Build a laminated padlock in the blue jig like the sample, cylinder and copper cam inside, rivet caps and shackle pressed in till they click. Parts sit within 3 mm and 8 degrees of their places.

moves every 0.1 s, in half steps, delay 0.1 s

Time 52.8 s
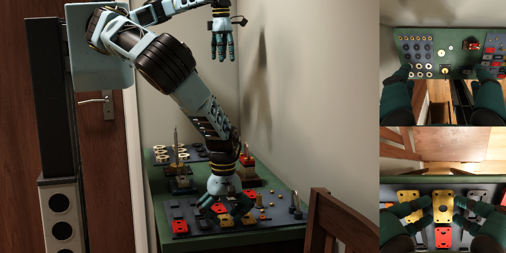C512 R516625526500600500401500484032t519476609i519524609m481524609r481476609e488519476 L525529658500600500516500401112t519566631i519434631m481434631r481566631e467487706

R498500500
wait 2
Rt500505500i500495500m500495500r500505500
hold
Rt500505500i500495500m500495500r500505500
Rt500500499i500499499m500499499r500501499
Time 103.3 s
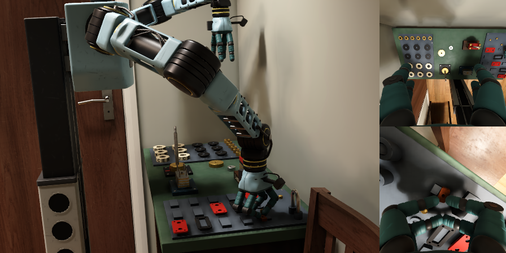C512 R537626536500600500425500434008t519487609i519512609m481506608r481494608e500523488 L525529658500600500516500401112t519566631i519434631m481434631r481566631e467487706

R496498499
R496492499
R496486499500500500500
R498480500i500493496m500495497r500505497
R498480502t500503499
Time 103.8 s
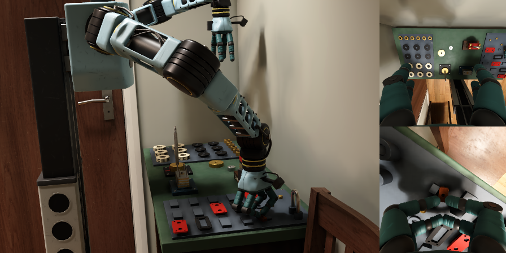C512 R536626535500600500425500434006t519489608i519511609m481506608r481494608e500523488 L525529658500600500516500401112t519566631i519434631m481434631r481566631e467487706

R496484503t500502499
Rt500502500m500495497r500506497
Rt500503502i500499503m500499501r500502501
hold
Rt500503502m500498501
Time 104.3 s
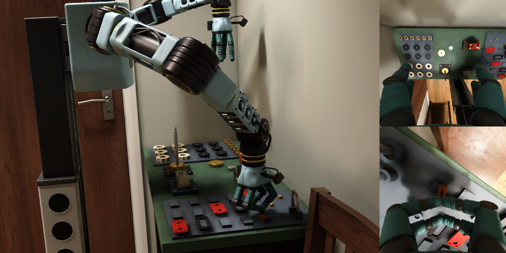C512 R536623535500600500425500434000t519492608i519506607m481506609r481494609e499522487 L525529658500600500516500401112t519566631i519434631m481434631r481566631e467487706

Ri500499501
R498500500t500499500i500502501m500502500r500498500
Rt500493499i500508500m500508499r500493499
R496502501500502500500t500490499i500510500m500510499r500490499
Rm500509499
R496504501
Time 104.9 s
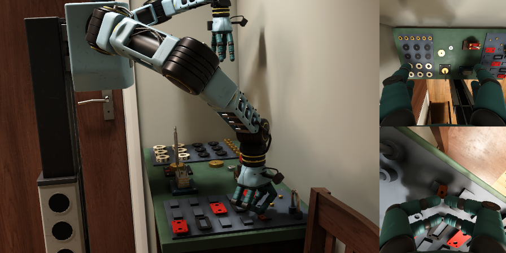C512 R536623535500600500425500434011t519486609i519513610m481513610r481487610e499522487 L525529658500600500516500401112t519566631i519434631m481434631r481566631e467487706

R498504500500502500500
R498504500
R498506500500502500500
R498508500
R498510500
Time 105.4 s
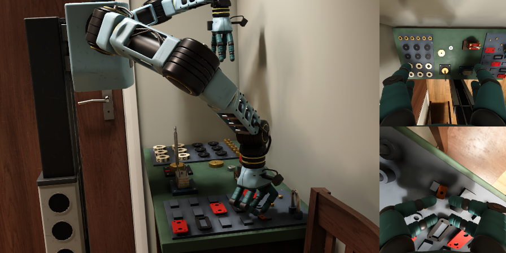C512 R536624536500600500424500435017t519483609i519516610m481517609r481483609e500522487 L525529658500600500516500401112t519566631i519434631m481434631r481566631e467487706

R496510501
R496508501
hold
hold
hold
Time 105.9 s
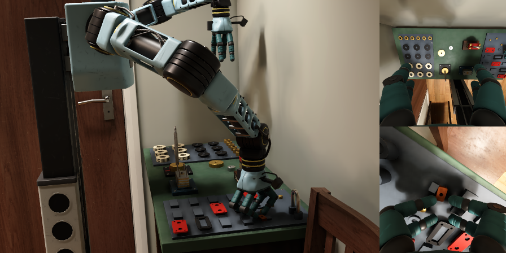C512 R536626536500600500424500435017t519483609i519516610m481517609r481483609e500523488 L525529658500600500516500401112t519566631i519434631m481434631r481566631e467487706

Rt500503500i500498500m500498500r500503500
R498500498500502500500t500502499i500497498m500498499r500503498
R498500498500506500500t500501500i500498500m500499500r500502500
R497498496500508500500t500501499i500498499m500498499r500502499
R496498497500508500500t500503499i500496498m500496498r500504498
R496498497500510500500t500504497i500494496m500493496r500506496
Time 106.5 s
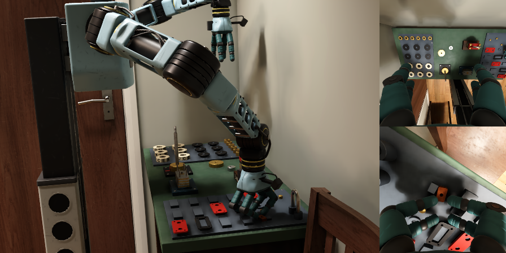C512 R536626535500600500422500438012t519485609i519514609m481515609r481486609e499523488 L525529658500600500516500401112t519566631i519434631m481434631r481566631e467487706

R495500495500514500500t500500501i500501501m500499501r500499501
R497500494500514500500
R499500494500512500500t500498502
R499500496500508500500i500502501
Rt500498501
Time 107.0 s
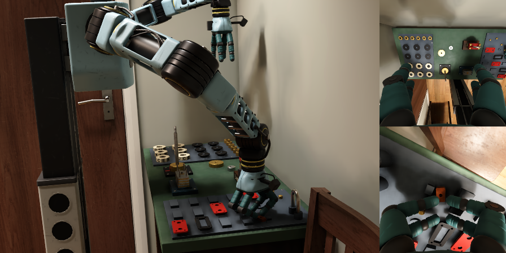C512 R535626535500600500417500444010t519487608i519514609m481513609r481487609e499523487 L525529658500600500516500401112t519566631i519434631m481434631r481566631e467487706

Rt500498502
hold
hold
Rt500504501i500495500m500495500r500505500
hold
Rt500505501i500495500m500495500r500505500
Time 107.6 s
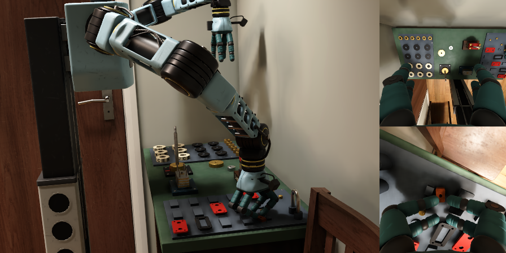C512 R536626534500600500416500445008t519488609i519513609m481512609r481487609e499523487 L525529658500600500516500401112t519566631i519434631m481434631r481566631e467487706

Rt500504501i500495500m500495500r500505500
Rt500504501i500495500m500495500r500505500
Rt500500501i500499499m500500499r500501499
R498502498t500501499i500497497m500498498r500502498
Rt500501498i500495495m500496496r500504496
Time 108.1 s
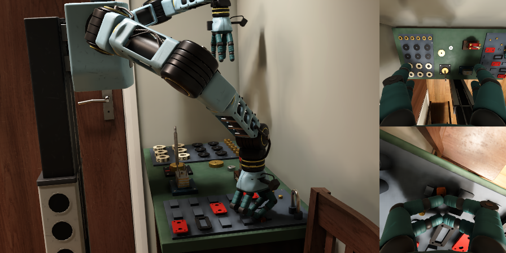C512 R535626534500600500416500445000t519494609i519509610m481507609r481493609e499523487 L525529658500600500516500401112t519566631i519434631m481434631r481566631e467487706

R498496500t500502498i500494495m500495496r500505496
R496484503
R489468511500502500500t500503499i500495497m500495497r500505497
R473452536500506500500
R456444562500510500500
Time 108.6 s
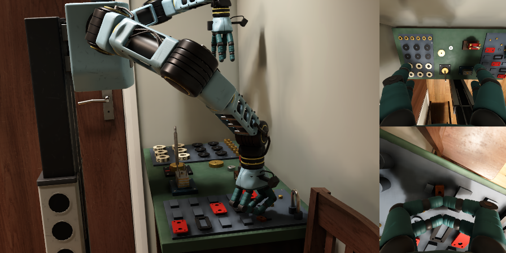C512 R535623535500600500416500446000t519494608i519506608m481506608r481494608e498522486 L525529658500600500516500401112t519566631i519434631m481434631r481566631e467487706

R437450589500514500500i500495497m500495497r500505497
R425460605500518500500
R418468614500520500500
R417472616500520500500t500501500i500497499m500497499r500503499e536522556
R415474618500520500500t500499500i500499499m500499499r500501499e539526567
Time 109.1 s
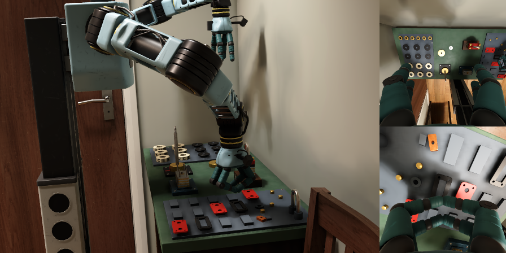C512 R520614557500600500410500457000t519495608i519506608m481506608r481494608e502524491 L525529658500600500516500401112t519566631i519434631m481434631r481566631e467487706

R417474618502520500500i500499499m500499499r500501499
R415474618502520502500m500499499r500501499
R415474616502520502500t500501500
R415474616500518502500
R417474616500518500500
